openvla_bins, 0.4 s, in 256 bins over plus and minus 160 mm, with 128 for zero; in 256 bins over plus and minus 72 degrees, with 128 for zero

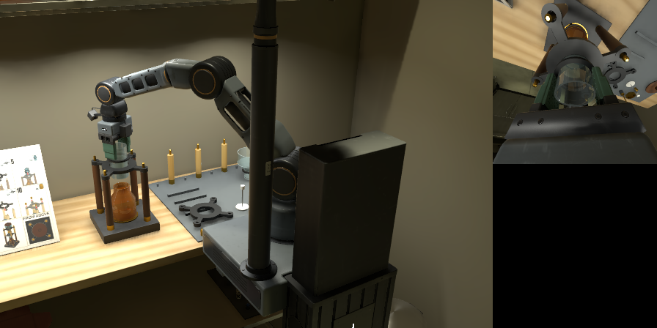R -387 -38 1588, -2 91 42, 43 -37 82, 53. Base. Camera 880, 2 -91 -41

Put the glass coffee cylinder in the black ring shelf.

128 136 132 128 128 128 129 128 128 128
